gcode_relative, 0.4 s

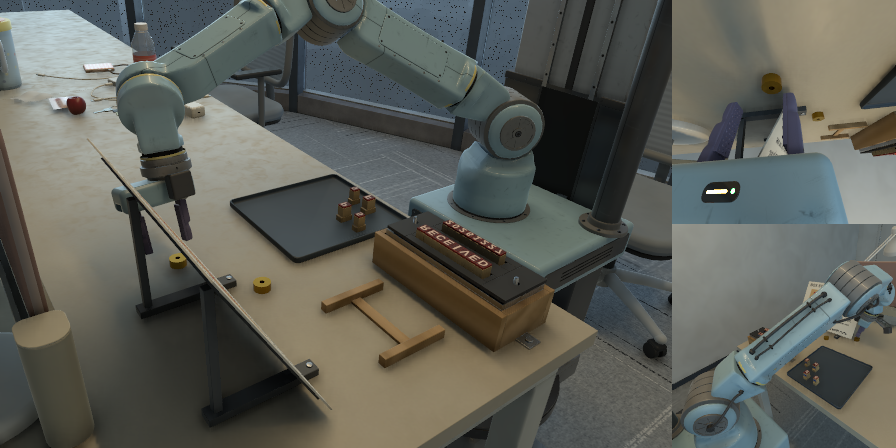R 684 -71 796, -3 26 -96, -100 -9 1, 50. Camera 931 608 1211, -54 -69 -49, -80 59 5

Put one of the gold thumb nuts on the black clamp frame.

G91 G1 X0.6 Y1.5 Z-6.2
